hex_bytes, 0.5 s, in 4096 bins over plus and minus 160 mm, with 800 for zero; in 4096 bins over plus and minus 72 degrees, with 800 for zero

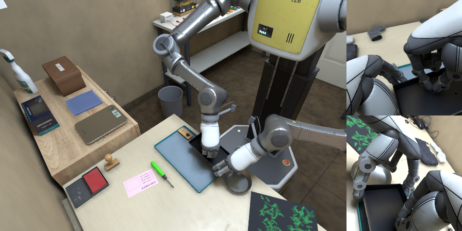R 97 709 493, -1 100 6, -11 6 -99, 0, tips 17 42 133, 18 57 135, 7 48 70, -11 45 62. L 143 717 456, -26 89 38, 77 -4 63, 82, tips 11 -2 134, 26 -100 136, 7 -101 135, -11 -47 60. Base. Camera 777, -6 70 71, 100 8 0

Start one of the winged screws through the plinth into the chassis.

7FC8027F68077FF883FFF8017D48187F582680E80080D7F58008008007FB8007FE8008008005A2800800800800800800800800800800800800800800800
